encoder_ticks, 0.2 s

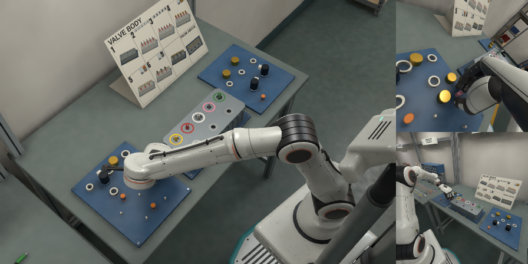R joints -52 23 91 -65 95 88, 504 351 33, 0 1 -100, 59 -81 0, 23, tips 21 45 177, 33 88 178, 9 89 178, -14 57 94, -30 55 84. Torso joints 387. Base. Camera -111 679 1224, 45 -38 -81, -64 -77 0
1458,2306,3087,1313,3131,3051,23,21,45,177,33,88,178,9,89,178,-14,57,94,-30,55,84,387,0,0,2048

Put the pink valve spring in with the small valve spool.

1458,2306,3087,1313,3131,3051,14,22,50,177,33,83,178,9,83,178,-14,58,93,-31,55,84,387,0,0,2048
